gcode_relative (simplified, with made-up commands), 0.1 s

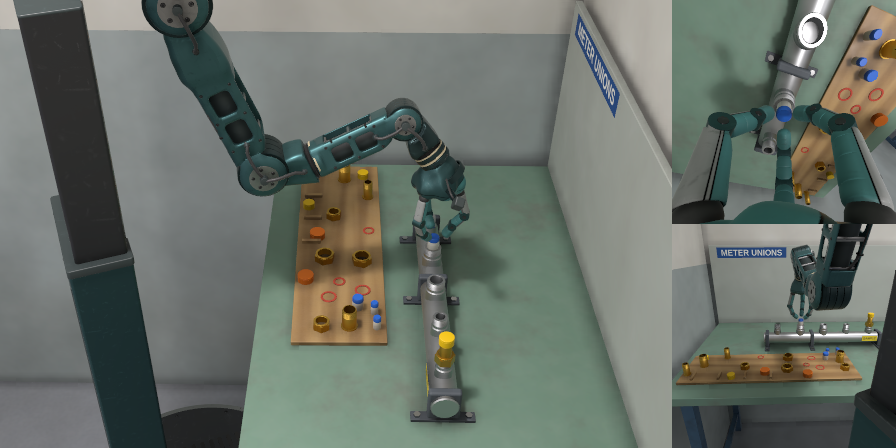R 498 -123 964, 0 0 -100, -82 57 0, 26, tips 0 -22 152, 19 11 153, -18 10 152. Base. Camera -158 -1288 1960, 29 75 -60, 93 -36 0

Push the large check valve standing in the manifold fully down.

G91 G1 X0.0 Y0.0 Z0.0 A0.0 B0.0 C0.0 S25.0
M100 (thumb) 0.0 1.6 0.0
M100 (index) -1.4 -1.0 -0.5
